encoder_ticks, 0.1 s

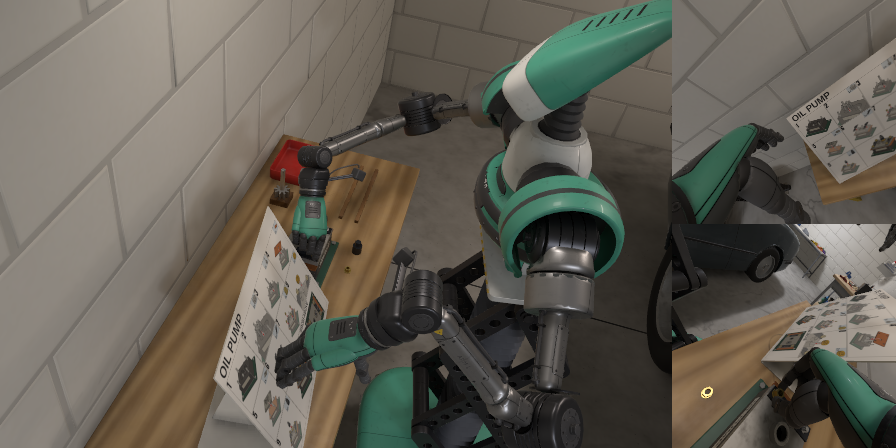R joints 50 35 -63 92 86 -68 -54, 425 -35 86, 0 0 -100, -12 99 0, 1, tips 16 35 124, 16 57 124, 7 44 65, -10 41 58, -22 41 53. L joints 2 57 41 118 66 -101 4, 372 465 342, 0 0 -100, -100 0 0, 96, tips 15 12 123, 21 -106 124, 4 -106 125, -13 -107 122, -28 -104 102. Torso joints 370. Base. Camera 390 1023 1132, 0 -74 -67, -99 -9 11
2620,2446,1333,3098,3030,1276,1437,1,16,35,124,16,57,124,7,44,65,-10,41,58,-22,41,53,2067,2692,2515,3387,2801,897,2092,96,15,12,123,21,-106,124,4,-106,125,-13,-107,122,-28,-104,102,370,0,0,2048

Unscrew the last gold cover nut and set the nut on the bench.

2642,2408,1328,3036,3081,1209,1308,0,16,35,123,17,57,124,7,44,66,-10,42,58,-21,41,53,2067,2692,2516,3387,2801,896,2092,96,15,12,123,21,-106,124,4,-106,125,-13,-107,122,-28,-104,102,370,0,0,2048
